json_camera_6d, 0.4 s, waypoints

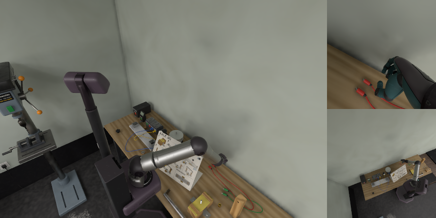R 435 424 1365, -3 66 75, 77 -47 44, 13, tips 17 27 107, 17 67 108, 6 44 74, -10 40 66, -22 39 60. Base. Camera 1229, -3 -82 -57
{"arm": {"position": [0.435, 0.424, 1.365], "rotation": [-0.643, -0.588, 0.491, 0.765, -0.472, 0.438], "gripper": 0.013, "thumb": [0.017, 0.027, 0.107], "index": [0.017, 0.067, 0.108], "middle": [0.006, 0.044, 0.074], "ring": [-0.010, 0.040, 0.066], "little": [-0.022, 0.039, 0.060]}, "base": [0.000, 0.000, 0.000]}

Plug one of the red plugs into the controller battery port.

{"arm": {"position": [0.445, 0.472, 1.397], "rotation": [-0.688, -0.535, 0.490, 0.719, -0.415, 0.557], "gripper": 0.014, "thumb": [0.017, 0.027, 0.107], "index": [0.017, 0.067, 0.108], "middle": [0.006, 0.044, 0.073], "ring": [-0.010, 0.040, 0.066], "little": [-0.021, 0.039, 0.059]}, "base": [0.000, 0.000, 0.000]}
